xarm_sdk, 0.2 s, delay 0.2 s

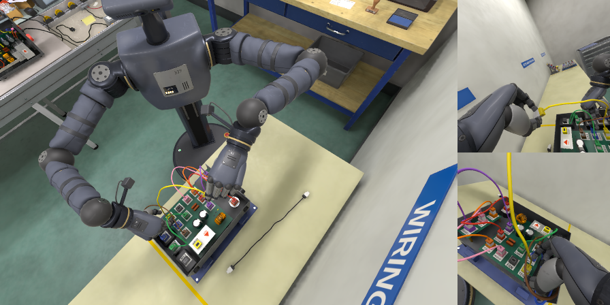R 567 -171 133, -26 18 -95, 76 64 -9, 22, tips 15 21 124, 15 73 125, 6 44 72, -10 42 63, -22 39 60. L 608 21 347, 28 -47 -83, -73 46 -51, 4, tips 15 -33 124, 16 -58 125, 7 -45 62, -10 -43 56, -22 -42 51. Base. Camera 762 62 862, -44 6 -90, 30 95 -8
right.set_servo_cartesian([567.3, -170.8, 133.0, -174.8, -17.8, 128.3])
right.set_gripper_position(199)
right.move_thumb(14.8, 21.0, 124.5)
right.move_index(15.4, 72.8, 125.2)
right.move_middle(6.4, 43.9, 72.3)
right.move_ring(-9.9, 41.6, 63.1)
right.move_little(-21.5, 38.8, 59.9)
left.set_servo_cartesian([607.7, 20.6, 347.0, -148.7, -12.2, -129.9])
left.set_gripper_position(38)
left.move_thumb(15.4, -32.6, 124.2)
left.move_index(16.0, -58.5, 125.2)
left.move_middle(6.7, -45.3, 62.5)
left.move_ring(-10.4, -43.3, 55.5)
left.move_little(-22.0, -41.7, 50.8)
base.move(0.0, 0.0, 0.0)

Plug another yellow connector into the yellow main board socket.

right.set_servo_cartesian([579.3, -177.8, 186.5, -177.7, -16.3, 130.0])
right.set_gripper_position(208)
right.move_thumb(14.5, 20.6, 124.3)
right.move_index(14.5, 73.1, 125.3)
right.move_middle(6.5, 43.9, 73.9)
right.move_ring(-9.8, 40.5, 65.4)
right.move_little(-21.2, 38.9, 60.7)
left.set_servo_cartesian([618.6, -19.4, 323.1, -157.0, -26.1, -132.5])
left.set_gripper_position(0)
left.move_thumb(16.3, -44.3, 120.5)
left.move_index(17.7, -47.7, 121.4)
left.move_middle(6.7, -45.3, 62.4)
left.move_ring(-10.6, -43.7, 55.3)
left.move_little(-21.6, -41.7, 50.8)
